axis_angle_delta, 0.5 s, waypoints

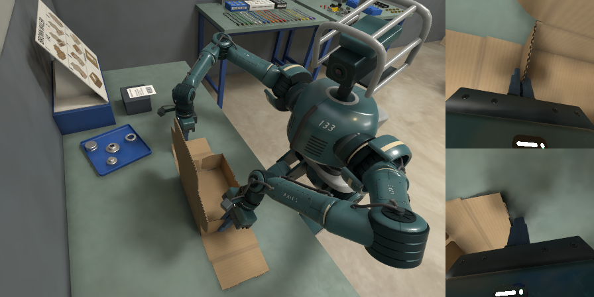R 447 -284 20, 1 1 -100, -5 -100 -1, 0. L 472 125 20, 48 -3 -88, -5 -100 0, 2. Base. Camera 673 428 717, -35 -61 -71, -90 42 9

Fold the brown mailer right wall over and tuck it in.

right position: 0.3 0.1 -0.6; rotation: -0.24 0.10 0.96 0.5
left position: 0.0 0.1 -1.6; rotation: 0.32 -0.94 0.12 0.5; gripper: 0.0
base: 0.0 0.0 0.0
